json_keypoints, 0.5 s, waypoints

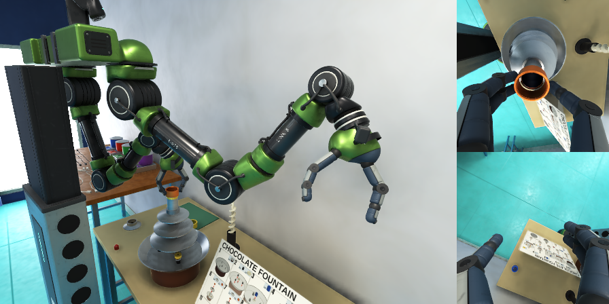R 138 -827 593, -52 -4 -85, -38 91 19, 97, tips 0 -58 146, 12 56 147, -12 56 147. L 234 -179 385, -1 1 -100, 87 -49 -1, 44, tips 0 31 145, 12 -31 147, -12 -31 147. Base. Camera -315 -952 810, 72 63 -28, 66 -75 2
{"right": {"points": [200.7, -821.5, 695.6, 160.6, -879.5, 582.3, 116.0, -773.8, 604.2], "thumb": [0.0, -57.6, 145.7], "index": [11.5, 56.4, 146.9], "middle": [-11.5, 56.2, 146.6]}, "left": {"points": [235.3, -180.6, 504.6, 262.2, -195.0, 384.2, 206.0, -163.6, 385.1], "thumb": [0.0, 30.5, 144.8], "index": [11.5, -31.1, 146.5], "middle": [-11.5, -30.8, 146.5]}, "base": [0.0, 0.0, 0.000]}

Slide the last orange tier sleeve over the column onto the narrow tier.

{"right": {"points": [200.6, -821.6, 695.5, 160.5, -879.7, 582.2, 115.9, -773.9, 604.1], "thumb": [0.0, -58.6, 145.6], "index": [11.5, 56.9, 146.9], "middle": [-11.5, 57.1, 146.9]}, "left": {"points": [235.2, -180.5, 450.5, 255.6, -191.4, 330.1, 212.5, -167.2, 330.8], "thumb": [0.0, 18.1, 142.2], "index": [11.5, -20.1, 144.5], "middle": [-11.5, -19.9, 144.5]}}
